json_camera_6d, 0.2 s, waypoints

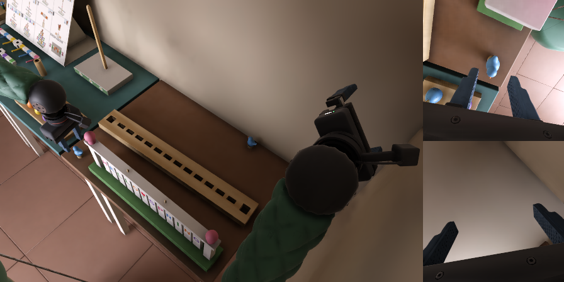R 262 -34 554, 59 -40 70, 43 89 14, 110. L -435 4 998, -5 57 82, -49 70 -52, 44. Camera 919, 5 -58 -82
{"right": {"position": [0.262, -0.034, 0.554], "rotation": [0.683, -0.221, -0.696, 0.433, 0.890, 0.142], "gripper": 0.110}, "left": {"position": [-0.435, 0.004, 0.998], "rotation": [0.871, 0.424, -0.247, -0.488, 0.701, -0.520], "gripper": 0.044}}

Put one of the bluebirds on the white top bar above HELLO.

{"right": {"position": [0.262, -0.034, 0.554], "rotation": [0.684, -0.221, -0.695, 0.433, 0.890, 0.143], "gripper": 0.110}, "left": {"position": [-0.434, 0.004, 0.998], "rotation": [0.872, 0.423, -0.248, -0.488, 0.700, -0.521], "gripper": 0.044}}
